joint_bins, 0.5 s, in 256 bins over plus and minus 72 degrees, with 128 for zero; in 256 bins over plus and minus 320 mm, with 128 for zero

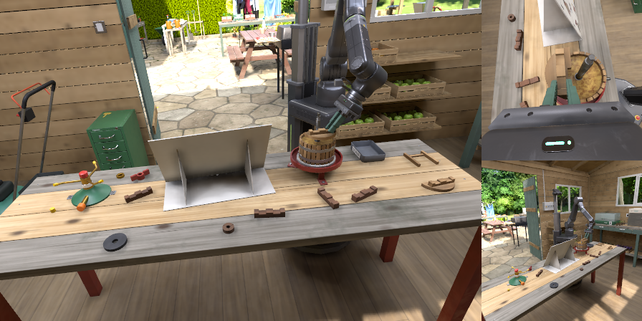R joints 37 39 88 135 -55 107, 401 -360 206, -25 -53 -81, -90 44 -1, 17. Torso joints 511. Base. Camera 1096 -1140 663, -76 42 -50, 52 85 -7

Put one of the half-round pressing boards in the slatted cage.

129 126 143 113 149 153 0 128 128 128 128
